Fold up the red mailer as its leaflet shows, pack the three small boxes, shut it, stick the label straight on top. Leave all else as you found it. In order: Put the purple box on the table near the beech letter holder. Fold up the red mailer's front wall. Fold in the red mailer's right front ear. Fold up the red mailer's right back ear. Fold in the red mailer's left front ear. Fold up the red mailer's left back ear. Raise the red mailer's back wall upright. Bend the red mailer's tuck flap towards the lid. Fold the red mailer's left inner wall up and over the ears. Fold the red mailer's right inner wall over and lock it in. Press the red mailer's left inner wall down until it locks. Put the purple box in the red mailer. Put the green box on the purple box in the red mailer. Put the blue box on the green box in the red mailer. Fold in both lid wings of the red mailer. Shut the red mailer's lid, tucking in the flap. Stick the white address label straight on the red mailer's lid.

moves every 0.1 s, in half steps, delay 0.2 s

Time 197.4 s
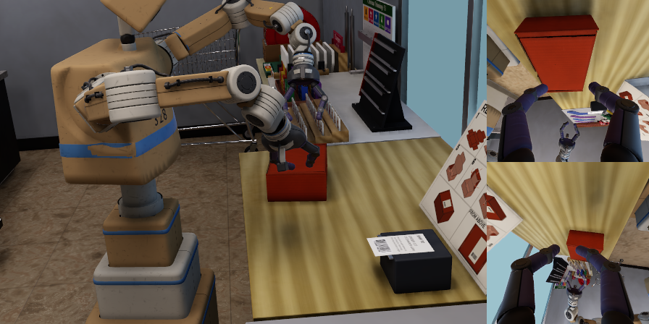C520 R525621571532574559406519527025t500479646i500520647e447563513 L536622669494587450599500488066t500542646i500459646e494552739

B514440495
B512447495
B511455496
B508466497
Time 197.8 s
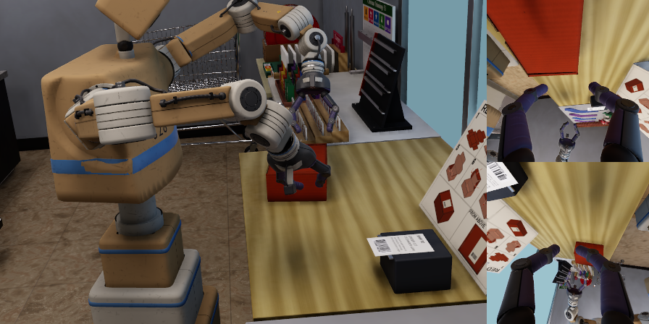C520 R527621543533574559406519529025t500479646i500520647e448562487 L540622641493587451599500486066t500542646i500459646e498552713

B505480498
hold
hold
hold
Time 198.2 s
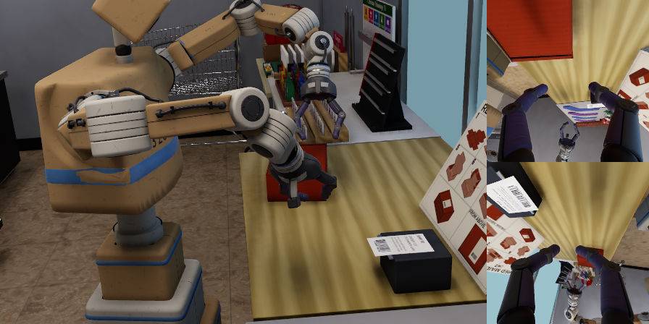C520 R528621533533574558406519529025t500479646i500520647e449562477 L541622631493587451599500486066t500542646i500459646e500552702

hold
hold
R502498496507508507500t500491500i500510500 Lt500490500i500510500
R506496497514518515500t500482500i500518500 Lt500488500i500512500
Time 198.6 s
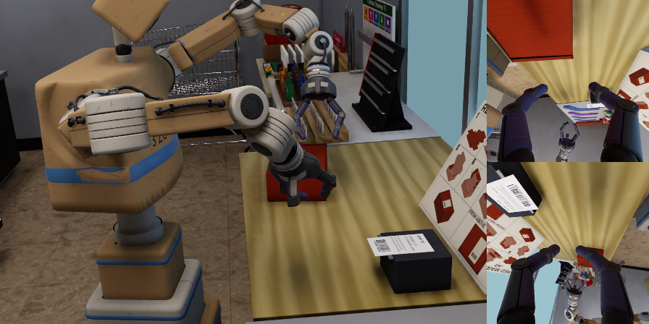C520 R528621533533574558406519529025t500479646i500520647e449562477 L541622631493587451599500486066t500542646i500459646e500552702

R512496492523534528500t500484500 L498498504t500488500i500512500
R516498485531546536500 Lt500488500i500512500
R519498482537552542500 Lt500488500i500511500
R520498481538554544500 Lt500489500i500511500
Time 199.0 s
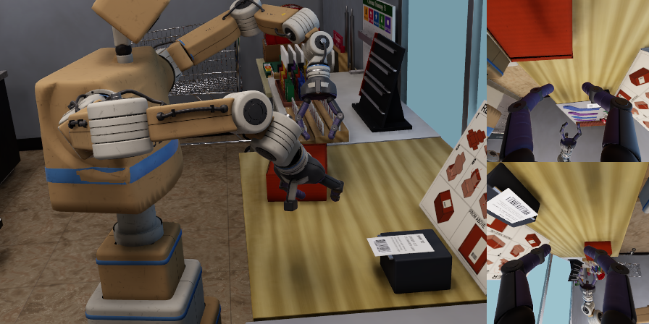C520 R531621531534571562414497550058t500462646i500537647e450565477 L541622631493587451599500486039t500528646i500472646e500552702

R522498482538554544500 Lt500496499i500506499
R520498484540554542500 Lt500487495i500521492
R520498484540554542500 Lt500497499i500504499
R519498482539554545500 Lt500487496i500517493
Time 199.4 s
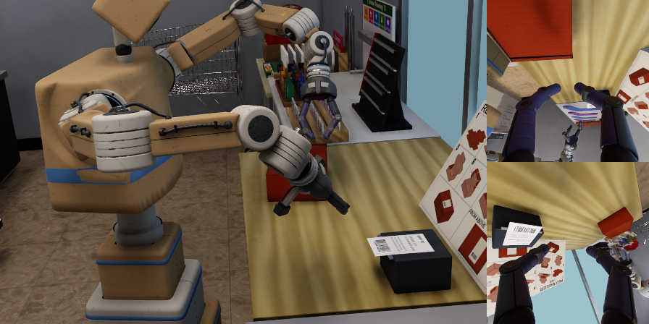C520 R535621527537564567446456572060t500461646i500538647e450570476 L541622631493587451599500486015t500517644i500485645e500552702

R519500482539556545500 Lt500505503i500493504
R519500482538556544500 Lt500495499i500508498
R519502482538554544500 Lt500507503i500490505
R520502484538554544500e503514497
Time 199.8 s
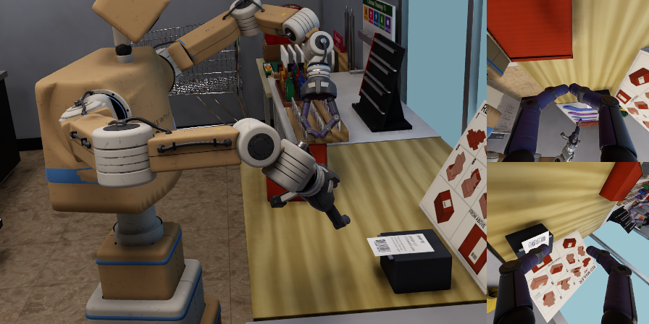C520 R540622523545558568494426567060t500461646i500538647e450575475 L541622631493587451599500486004t500512644i500491644e500552702

R520502484540556542500e497512500 L497498503
R519500485540556542500
R519500485538554544500
R517500486535550541500
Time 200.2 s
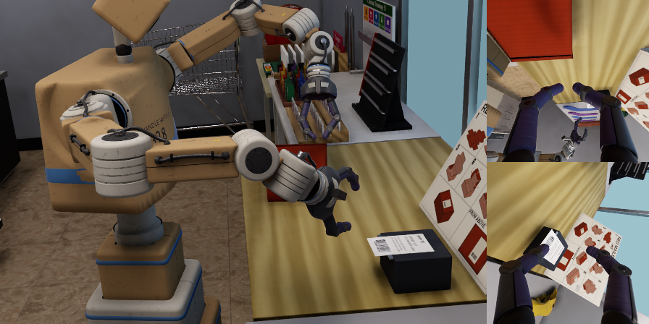C520 R545622519554554565540416537060t500461646i500538647e449578474 L541622631493587451599500486015t500516646i500485647e500552702

R513500491529540531500
R507498493519526520500
R503498497510514510500
hold
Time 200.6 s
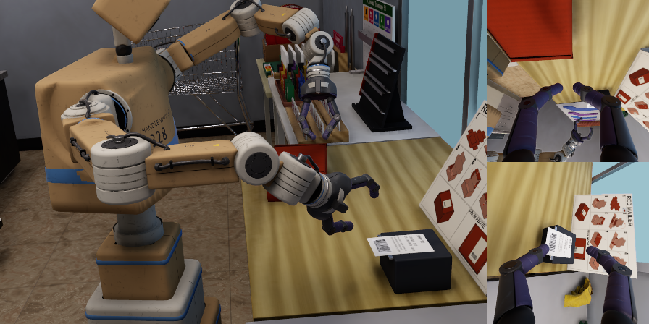C520 R548623516559554560565425504060t500461646i500538647e449580474 L541622631493587451599500486015t500516646i500484647e500552702

R497496503500500500500
hold
hold
hold
hold
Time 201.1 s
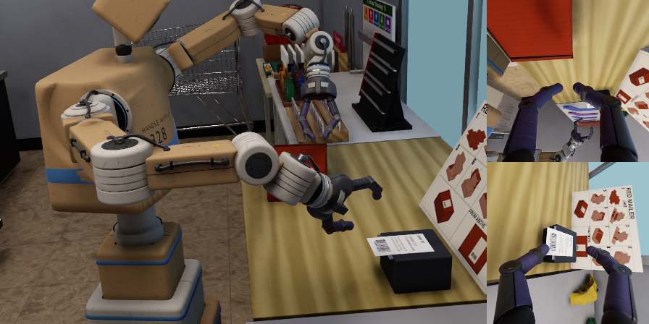C520 R549623516559554560567426502060t500461646i500538647e449580474 L541622631493587451599500486015t500516646i500484647e500552702

R500496503
L497496500
hold
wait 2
R497512503500500489500t500512500i500488500
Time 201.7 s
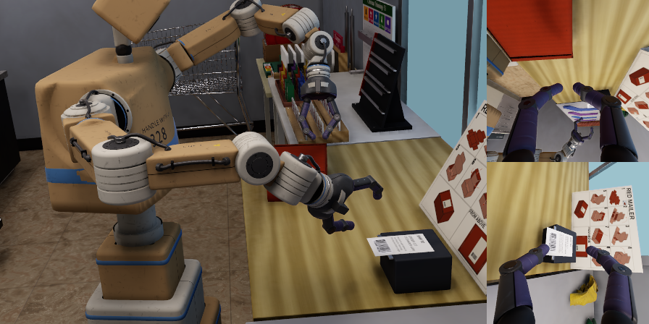C520 R549623516559554560567426502060t500461646i500538647e449580475 L541622631493587451599500486015t500516646i500484647e500552702

R494532505501500477500
R493560510502500458500t500512500i500488500
R493580510503500442500t500510500i500488500
R494584511505500438500t500509498i500488497
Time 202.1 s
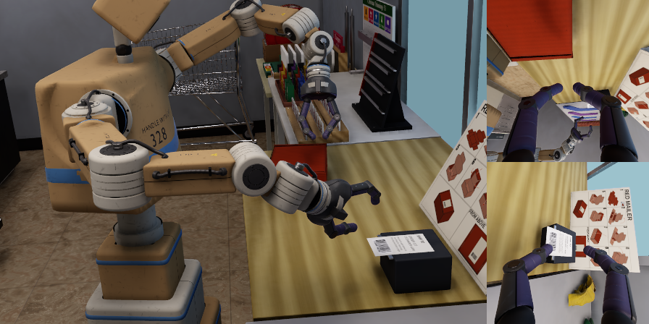C520 R549628517564548560558419502041t500472646i500529647e445586473 L541622631493587451599500486015t500516646i500484647e500552702

R498576513502500441500t500504500i500496500
R508558517502500452500t500508497i500489496
R518534522501500466500t500517493i500477490
R526514525501502480500t500504499i500494499
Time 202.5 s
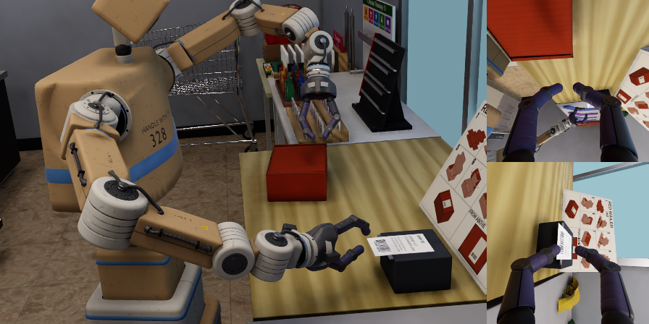C520 R549644519577517561521402501022t500480645i500519646e445604476 L541622631493587451599500486015t500516646i500484647e500552702

R527508526501502486500t500493503i500508504
R523502519i500514506
R514500512500500494500
R505496506
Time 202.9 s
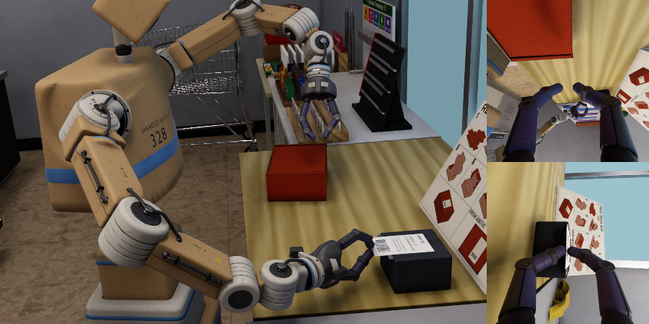C520 R555647523579506561507400500012t500484645i500513645e450611482 L541622631493587451599500486015t500516646i500484647e500552702

R500496506
hold
hold
Rt500505500i500495500
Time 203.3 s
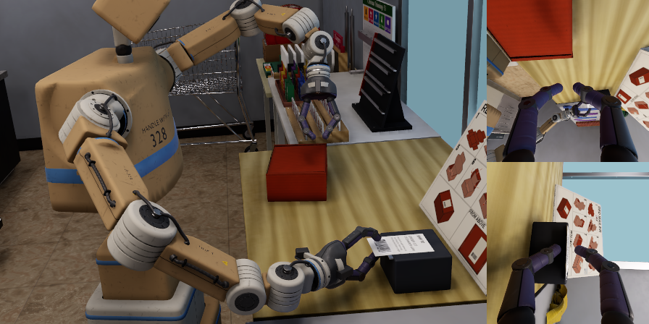C520 R556647524579504561505400500022t500480646i500519647e451612482 L541622631493587451599500486015t500516646i500484647e500552702

hold
Ri500495500
Rt500505500i500495500
Ri500495500
